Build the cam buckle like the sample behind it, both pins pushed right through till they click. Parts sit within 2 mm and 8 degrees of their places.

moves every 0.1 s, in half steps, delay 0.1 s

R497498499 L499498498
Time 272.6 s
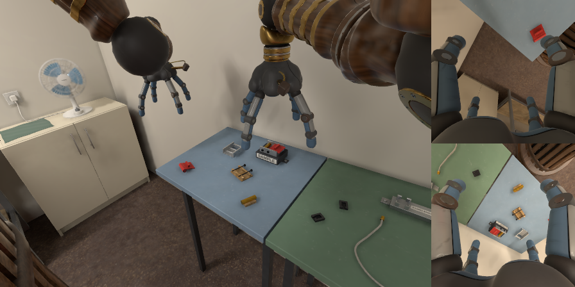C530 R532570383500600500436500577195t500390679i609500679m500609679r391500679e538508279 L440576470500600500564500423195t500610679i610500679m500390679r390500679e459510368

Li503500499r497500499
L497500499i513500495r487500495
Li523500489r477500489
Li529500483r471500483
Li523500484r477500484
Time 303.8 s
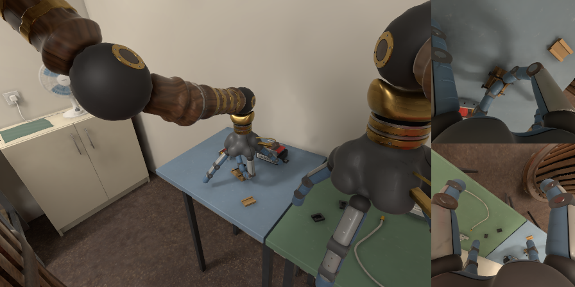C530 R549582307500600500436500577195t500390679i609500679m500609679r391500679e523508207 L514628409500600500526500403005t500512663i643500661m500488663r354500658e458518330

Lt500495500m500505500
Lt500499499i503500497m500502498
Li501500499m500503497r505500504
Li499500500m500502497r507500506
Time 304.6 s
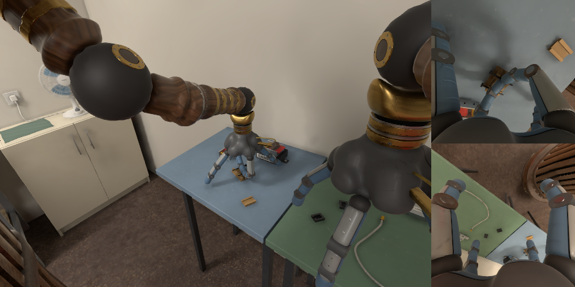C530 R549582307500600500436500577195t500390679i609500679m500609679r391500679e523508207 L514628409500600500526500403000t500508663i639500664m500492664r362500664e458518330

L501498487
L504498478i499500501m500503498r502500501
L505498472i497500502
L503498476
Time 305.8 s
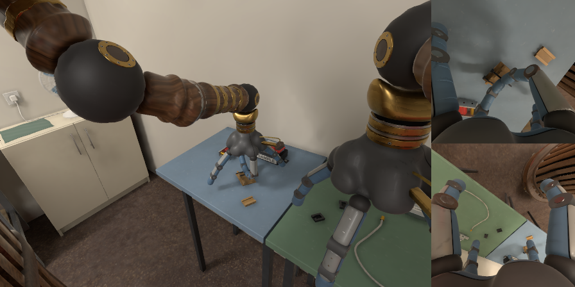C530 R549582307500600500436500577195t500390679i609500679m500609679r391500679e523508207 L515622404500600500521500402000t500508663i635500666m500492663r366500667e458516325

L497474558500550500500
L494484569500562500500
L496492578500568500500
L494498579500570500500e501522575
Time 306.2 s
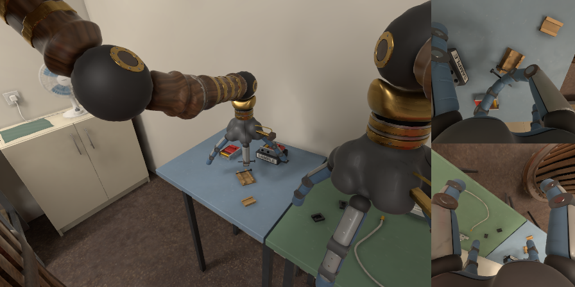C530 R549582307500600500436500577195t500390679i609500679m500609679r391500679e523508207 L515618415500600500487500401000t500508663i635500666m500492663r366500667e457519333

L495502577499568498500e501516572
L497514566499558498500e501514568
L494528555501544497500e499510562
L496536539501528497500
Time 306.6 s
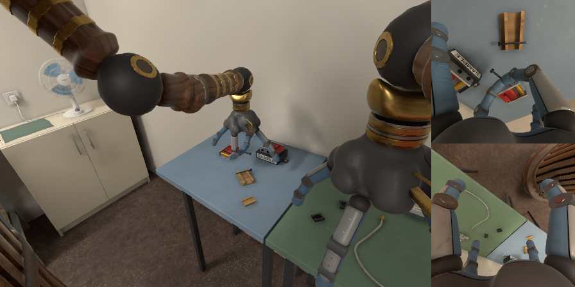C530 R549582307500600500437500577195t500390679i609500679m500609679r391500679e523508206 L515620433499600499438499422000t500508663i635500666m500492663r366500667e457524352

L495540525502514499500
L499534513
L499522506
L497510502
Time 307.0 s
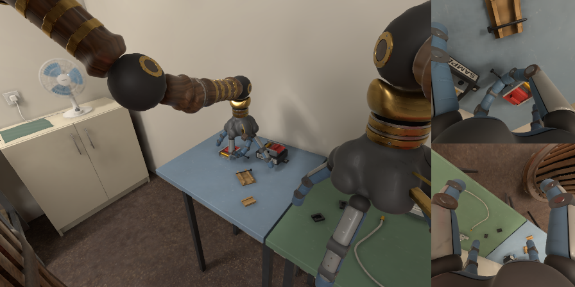C530 R549582307500600500437500577195t500390679i609500679m500609679r391500679e523508206 L515627438499600500430499428000t500508663i635500666m500492663r366500667e457525357

hold
hold
hold
hold
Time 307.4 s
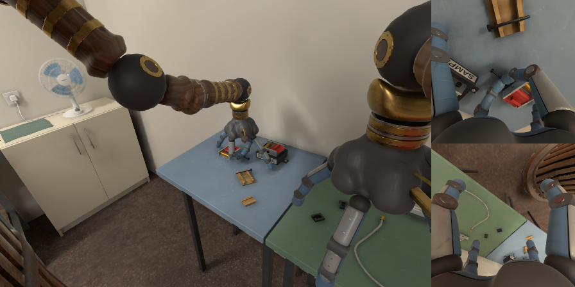C530 R549582307500600500436500577195t500390679i609500679m500609679r391500679e523508206 L515629438500600500431500428000t500508663i635500666m500492663r366500667e457525358

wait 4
L497500502
hold
L494500502
L494500502
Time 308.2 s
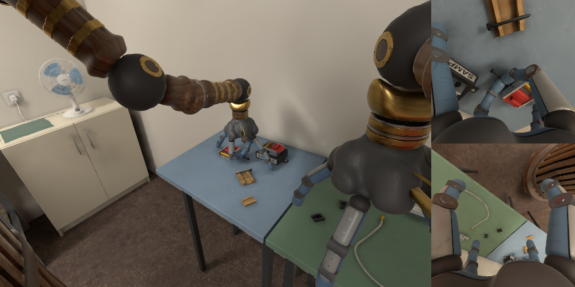C530 R549582307500600500436500577195t500390679i609500679m500609679r391500679e523508206 L514629439500600500431500428000t500508663i635500666m500492663r366500667e457525358

L493500505
L493500505
L492500506
L492498506
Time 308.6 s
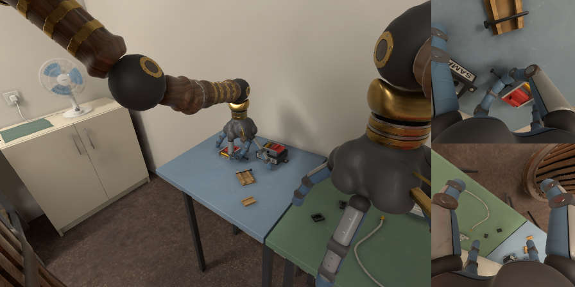C530 R549582307500600500436500577195t500390679i609500679m500609679r391500679e523508206 L513630439500600500431500428000t500508663i635500666m500492663r366500667e456525359

L490498507
L488498508
L487498509
L487498509
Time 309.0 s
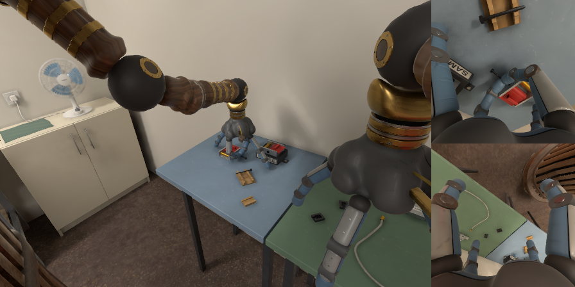C530 R549582307500600500436500577195t500390679i609500679m500609679r391500679e523508206 L512629441500600500431500428000t500508663i635500666m500492663r366500667e456526359

L488500508
L492500506
hold
L497498499
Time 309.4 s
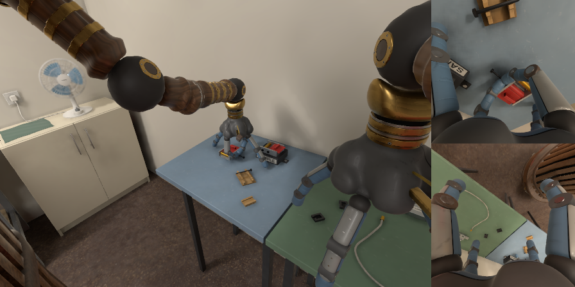C530 R549582307500600500436500577195t500390679i609500679m500609679r391500679e523508206 L510630443500600500431500428000t500508663i635500666m500492663r366500667e455526360

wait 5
Lt500499499m499501499
Lt500501500m500501500
Lm500499500
Lt500502500m500498500
Lt500506500i504500497m500493500r495500497
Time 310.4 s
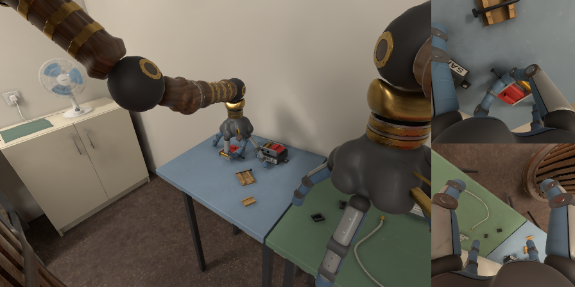C530 R549582307500600500436500577195t500390679i609500679m500609679r391500679e523508206 L510630442500600500431500428000t500509663i635500666m500492664r366500667e455526360

Lt500506500i508500494m500493500r492500494
Li509500493m500494500r491500493
Li507500495r494500494
Li504500497r495500496
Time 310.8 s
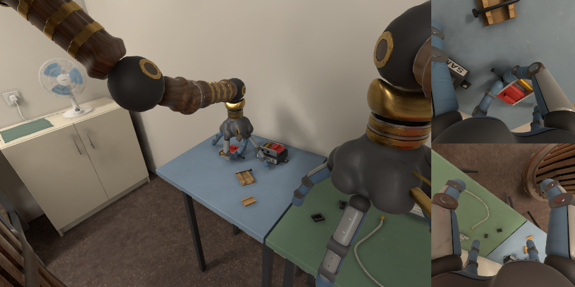C530 R549582307500600500436500577195t500390679i609500679m500609679r391500679e523508206 L510630442500600500431500428011t500515663i642500660m500485663r358500661e455526360

Li502500498
Li501500499
hold
Li504500497
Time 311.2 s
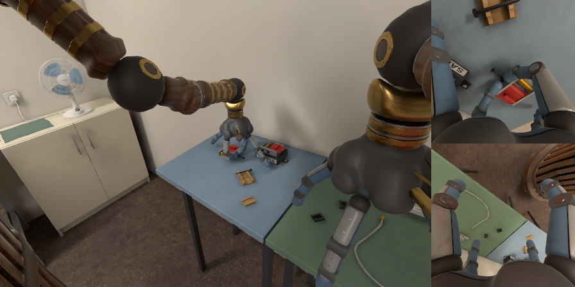C530 R549582307500600500436500577195t500390679i609500679m500609679r391500679e523508206 L510630442500600500431500428012t500515663i644500660m500484663r354500658e455526360

hold
Li502500498
L497494499
L496484498
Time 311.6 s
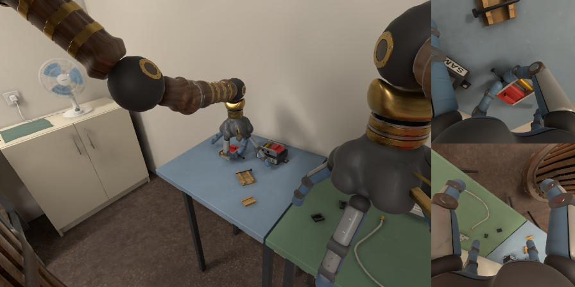C530 R549582307500600500436500577195t500390679i609500679m500609679r391500679e523508206 L510630442500600500431500428012t500515663i646500657m500484663r354500658e455526360

L497474492500496500500
L497466485500490500500e510492476
L496462473500480500500
L495460462500468500500
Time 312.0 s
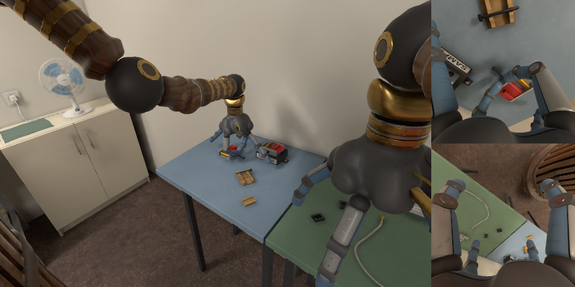C530 R549582307500600500436500577195t500390679i609500679m500609679r391500679e523508206 L510625441500600500433500426012t500515663i646500657m500484663r354500658e456526356

L496466452500454500500
L495476440498440501500
L495486433498434501500e516474438
L495492433498432501500e516468435
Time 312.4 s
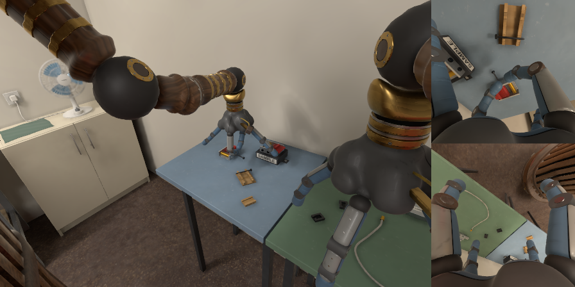C530 R549582307500600500436500577195t500390679i609500679m500609679r391500679e523508206 L510618430501600500462500407012t500515663i646500657m500484663r354500658e456524343

L496494437498438501500e513470445
L496494449498450501500e511474456
R496498501 L497494463501462502500e509478467
L496496476500474500500
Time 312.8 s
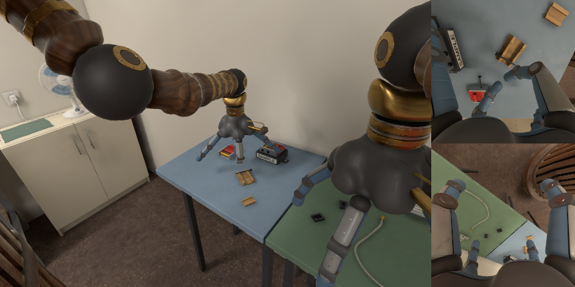C530 R549582307500600500436500577195t500390679i609500679m500609679r391500679e523508206 L509616417501600500508500400012t500515663i646500657m500484663r354500658e458518330

L495498486500486500500
hold
hold
hold
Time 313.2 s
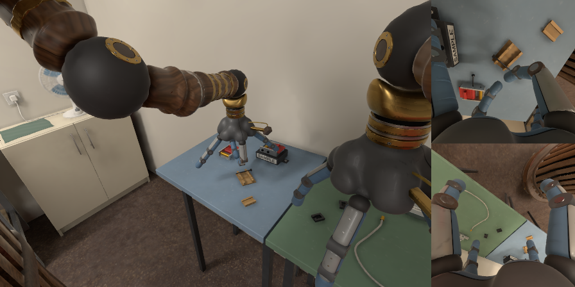C530 R549582307500600500436500577195t500390679i609500679m500609679r391500679e523508207 L509616413500600501521500402012t500515663i646500657m500484663r354500658e458516326

hold
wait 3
L502504499
L503512498
L507524495500502500500
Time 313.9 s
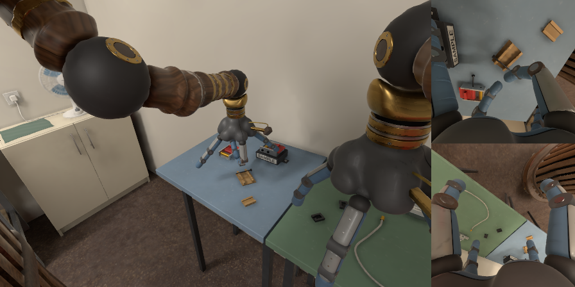C530 R549582307500600500436500577195t500390679i609500679m500609679r391500679e523508206 L509616413500600500520500402012t500515663i646500657m500484663r354500658e459516327

L510532493
L510534493500502500500
L508532494
L502526496499502498500
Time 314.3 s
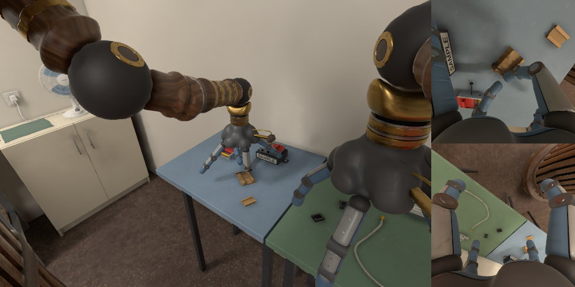C530 R549582307500600500436500577195t500390679i609500679m500609679r391500679e523508206 L512623412499600500519500402012t500515663i646500657m500484663r354500658e458517329

L499518498
L497512499
L498508501
hold
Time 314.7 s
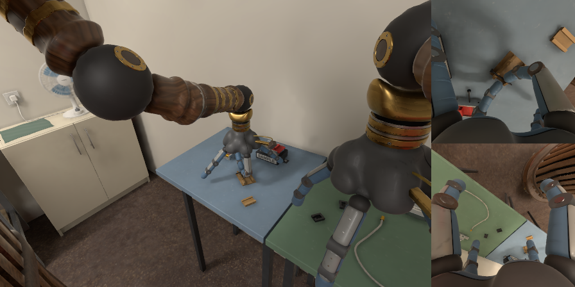C530 R549582307500600500436500577195t500390679i609500679m500609679r391500679e523508206 L512628411500600500518500402012t500515663i646500657m500484663r354500658e458518331

hold
Lt500497500m500503500
Lt500494500m500506500
hold
Lt500494499m500506499
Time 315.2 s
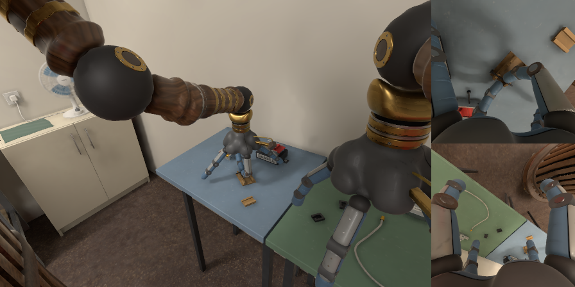C530 R549582307500600500436500577195t500390679i609500679m500609679r391500679e523508206 L513628411500600500518500402005t500511663i646500657m500487664r354500658e458519332

Lt500495499m500506499
Lt500498499i497500502m500503498r501500501
Lt500499499i494500505m500503498r503500503
Li492500506r504500504
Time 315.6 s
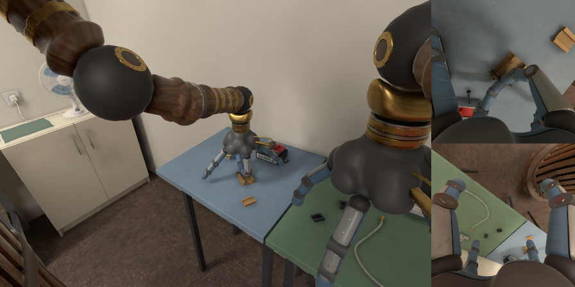C530 R549582307500600500436500577195t500390679i609500679m500609679r391500679e523508206 L513628411500600500518500402000t500508663i645500658m500491664r354500658e458519332

Lt500498498m500503498r505500504
Li494500504
L497496499i496500503
L497492499
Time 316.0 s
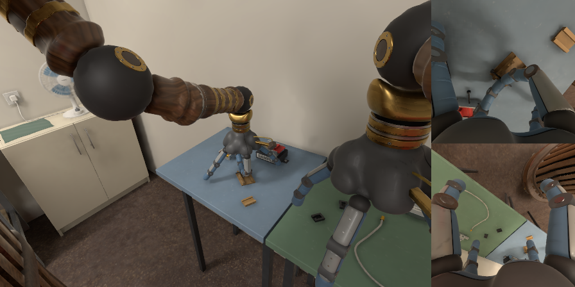C530 R549582307500600500436500577195t500390679i609500679m500609679r391500679e523508206 L513628411500600500518500402000t500508663i637500664m500492663r363500665e458519332

L496484501
L497476502500502500500
L497468509503508501500
L497464517503516501500
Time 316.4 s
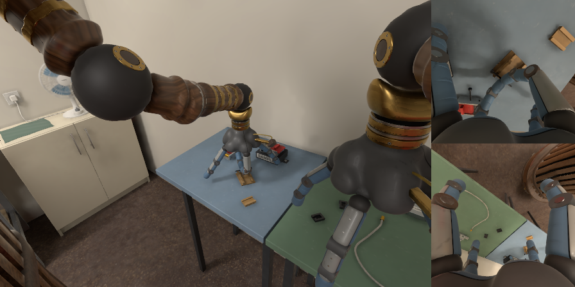C530 R549582307500600500436500577195t500390679i609500679m500609679r391500679e523508206 L512625412500600500518500402000t500508663i635500666m500492663r364500666e458518331

L495468525506530501500
L494474533507544500500e487514509
L491484540511558498500e476526514
L493490543512566496500
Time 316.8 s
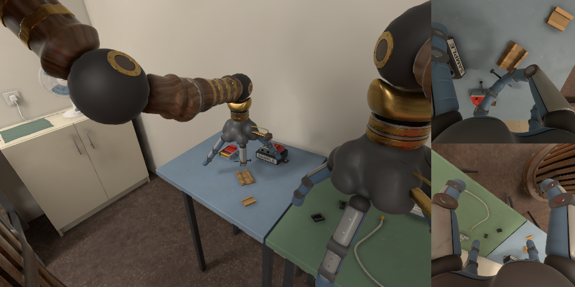C530 R549582307500600500436500577195t500390679i609500679m500609679r391500679e523508206 L512619417500600504496504400000t500508663i635500666m500492663r364500666e456520331

L492498545512568496500
L491504543511564495500
L491518540508552494500
L492530535505538494500
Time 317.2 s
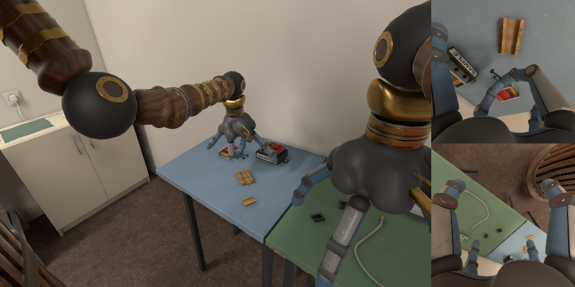C530 R549582307500600500436500577195t500390679i609500679m500609679r391500679e523508206 L511618428508599512444514418000t500508663i635500666m500492663r364500666e444531338

L494538526504524495500
L495542518502512496500e496508522
L495534511
L498520504
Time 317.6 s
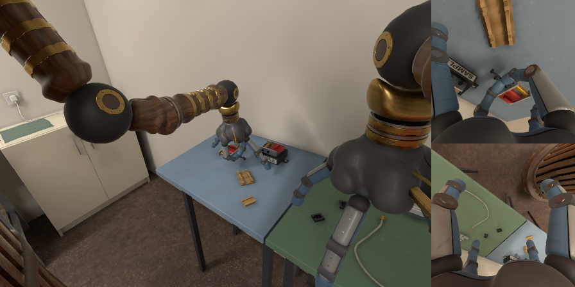C530 R549582307500600500437500577195t500390679i609500679m500609679r391500679e523508206 L510626433511599512432517428000t500508663i635500666m500492663r364500666e442533342

L497508502
hold
hold
hold
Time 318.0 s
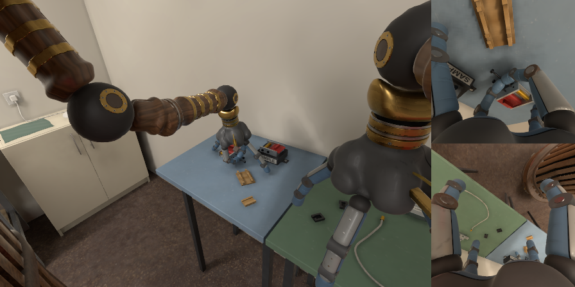C530 R549582307500600500437500577195t500390679i609500679m500609679r391500679e523508206 L510629434512599512432517428000t500508663i635500666m500492663r365500666e442534344

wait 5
L497500499
L496502501
L494502502500502500500
L492500503
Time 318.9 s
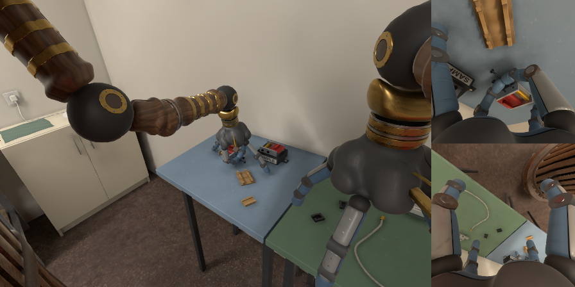C530 R549582307500600500436500577195t500390679i609500679m500609679r391500679e523508206 L510630434512599512432517428000t500508663i635500666m500492663r365500666e442534344

L493500505
L493500505
L493500505
L491498504
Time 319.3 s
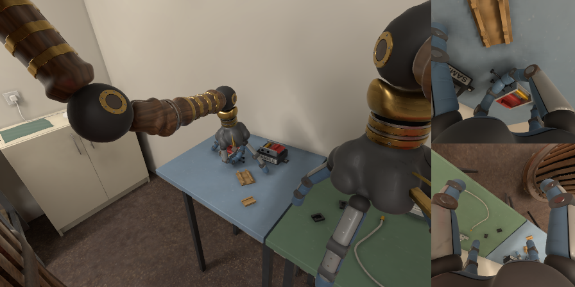C530 R549582307500600500436500577195t500390679i609500679m500609679r391500679e523508206 L509630435512599512432517429000t500508663i635500666m500492663r365500666e441534344

L490498507
L488498508
L487498509
L487500509
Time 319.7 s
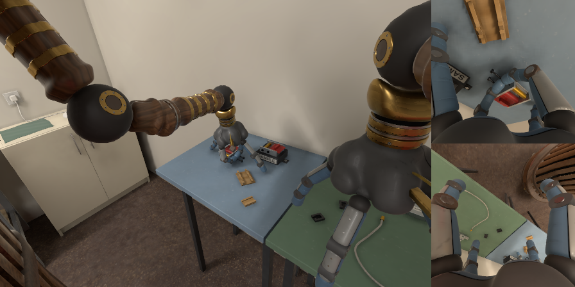C530 R549582307500600500436500577195t500390679i609500679m500609679r391500679e523508206 L507630436512598512432517429000t500508663i635500666m500492663r365500666e440535345

L488500508
L492498506
hold
hold
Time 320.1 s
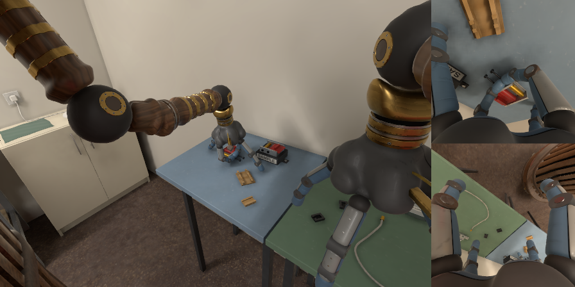C530 R549582307500600500436500577195t500390679i609500679m500609679r391500679e523508206 L506630438512599512432517429000t500508663i635500666m500492663r364500666e440535346

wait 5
Lt500499499m500501499r498500499
Lt500499500m500501500r499500500
Lt500501500m500499500
Lt500502500m500498500
